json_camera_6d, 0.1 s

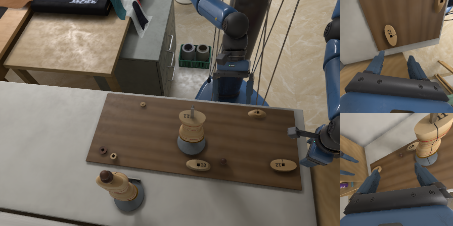R 201 -47 772, 2 96 29, -89 -11 43, 94. L 427 122 730, 14 37 92, 48 -84 27, 63. Base. Camera 891, -6 -48 -88
{"right": {"position": [0.201, -0.047, 0.772], "rotation": [-0.446, 0.267, -0.854, -0.895, -0.109, 0.433], "gripper": 0.094}, "left": {"position": [0.427, 0.122, 0.730], "rotation": [-0.866, -0.402, 0.297, 0.480, -0.836, 0.267], "gripper": 0.063}, "base": [0.000, 0.000, 0.000]}

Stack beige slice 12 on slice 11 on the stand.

{"right": {"position": [0.197, -0.046, 0.773], "rotation": [-0.448, 0.267, -0.853, -0.894, -0.107, 0.436], "gripper": 0.094}, "left": {"position": [0.423, 0.121, 0.730], "rotation": [-0.865, -0.401, 0.301, 0.480, -0.836, 0.266], "gripper": 0.063}, "base": [0.000, -0.001, -0.001]}
